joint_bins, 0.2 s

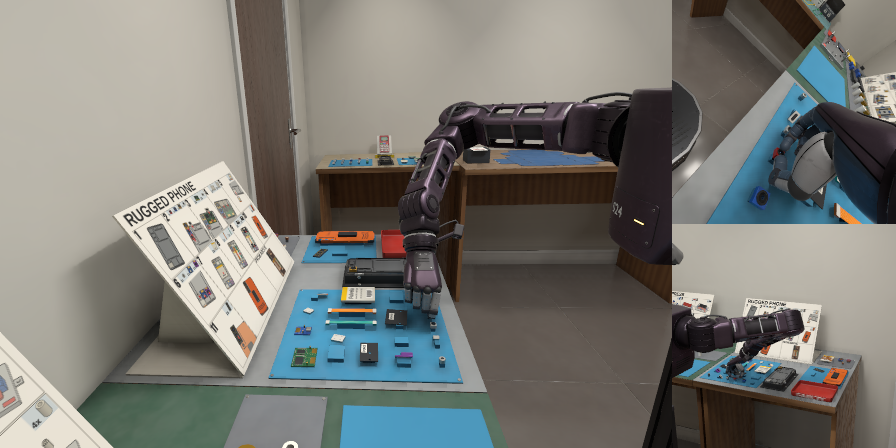R joints 93 41 -123 111 110 -29 -45, 395 -47 11, 0 0 -100, -10 100 0, 2, tips 14 28 90, 16 48 92, 5 36 57, -9 35 51, -18 34 46. Torso joints 616. Base. Camera 432 606 411, 18 -93 -32, -98 -18 -4

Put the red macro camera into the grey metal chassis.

132 131 131 130 132 122 128 0 128 128 128 128 128 128 128 128 128 128 128 128 128 128 128 128 128 128 128
